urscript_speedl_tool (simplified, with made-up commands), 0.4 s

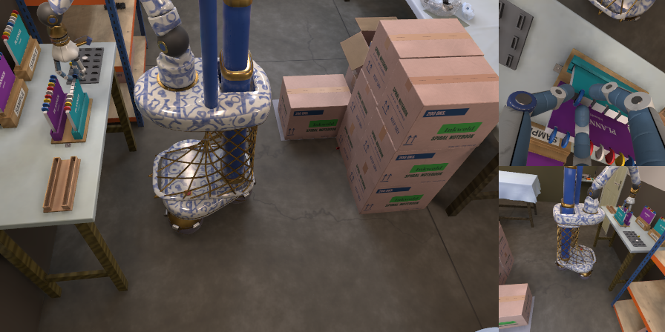R -600 991 1128, 1 100 1, 13 1 -99, 21, tips 0 -19 146, 16 9 147, -16 10 146. Base. Camera 1915, 4 80 59, 100 -6 0

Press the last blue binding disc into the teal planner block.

speedl(in_tool([-0.008, -0.001, -0.001, 0.00, 0.00, 0.00]), a=5)
rq_move(219)
set_thumb([0.000, 0.003, 0.001])
set_index([0.000, 0.000, 0.000])
set_middle([0.000, -0.003, 0.000])
set_base([0.000, 0.000, 0.000])
